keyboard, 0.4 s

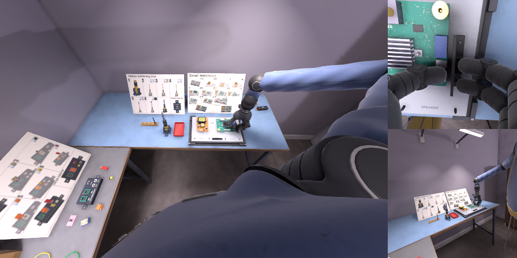R 302 747 548, -2 100 1, 100 2 -3, 13, tips 0 -19 158, 15 17 160, -15 17 159. Base. Head -22 54. Camera 1572, 0 81 58, 100 0 0

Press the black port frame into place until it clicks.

> a4 r5 s8 k1 j8 z4 thumb 0 1 1 middle 0 0 1 B 0 0 0.1
